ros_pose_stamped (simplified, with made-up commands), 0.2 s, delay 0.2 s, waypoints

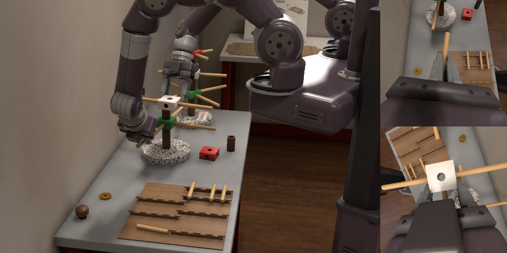R 494 53 254, -15 48 -87, 95 30 0, 57. L 429 246 205, 34 -62 -70, -92 -37 -12, 11. Base. Camera -474 1156 763, 58 -72 -38, -77 -63 1
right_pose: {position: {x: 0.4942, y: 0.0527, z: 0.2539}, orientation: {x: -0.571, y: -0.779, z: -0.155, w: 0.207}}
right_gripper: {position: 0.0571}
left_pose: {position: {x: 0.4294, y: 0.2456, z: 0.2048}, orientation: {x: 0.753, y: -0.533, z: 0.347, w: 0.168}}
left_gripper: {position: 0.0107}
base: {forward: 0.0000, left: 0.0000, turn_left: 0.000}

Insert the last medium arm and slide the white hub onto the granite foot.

right_pose: {position: {x: 0.4939, y: 0.0531, z: 0.2541}, orientation: {x: -0.572, y: -0.779, z: -0.156, w: 0.207}}
right_gripper: {position: 0.0471}
left_pose: {position: {x: 0.4456, y: 0.2016, z: 0.2689}, orientation: {x: 0.730, y: -0.558, z: 0.356, w: 0.171}}
left_gripper: {position: 0.0000}
base: {forward: -0.0002, left: 0.0001, turn_left: 0.000}
